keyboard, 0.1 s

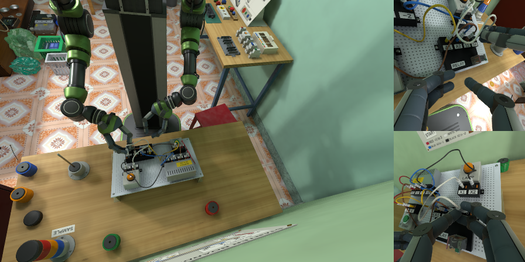R -187 693 306, 60 46 -66, -79 24 -56, 0, tips 0 -5 144, 12 10 147, -12 0 144. L -109 725 405, -40 63 -67, -92 -30 26, 16, tips 0 18 145, 12 -16 146, -12 -16 146. Base. Camera 801, 12 86 51, 99 -13 0

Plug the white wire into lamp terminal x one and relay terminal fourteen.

R> f1
